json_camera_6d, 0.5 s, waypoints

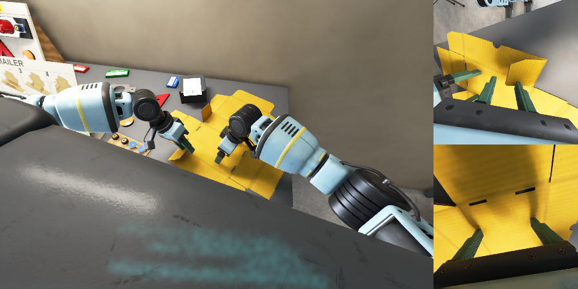R 35 21 672, -21 42 88, -57 68 -46, 101. L -107 12 634, 42 58 70, -75 -22 63, 40. Base. Head 21 56. Camera 585, 0 -56 -83
{"right": {"position": [0.035, 0.021, 0.672], "rotation": [0.795, 0.598, -0.097, -0.569, 0.682, -0.459], "gripper": 0.101}, "left": {"position": [-0.107, 0.012, 0.634], "rotation": [-0.518, 0.785, -0.341, -0.746, -0.219, 0.629], "gripper": 0.040}, "base": [0.000, 0.000, 0.000], "head": [0.361, 0.979]}

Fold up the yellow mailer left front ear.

{"right": {"position": [0.034, 0.028, 0.684], "rotation": [0.791, 0.605, -0.096, -0.576, 0.682, -0.451], "gripper": 0.101}, "left": {"position": [-0.104, 0.027, 0.654], "rotation": [-0.518, 0.784, -0.342, -0.746, -0.218, 0.630], "gripper": 0.040}, "base": [0.000, 0.000, 0.000], "head": [0.361, 0.979]}
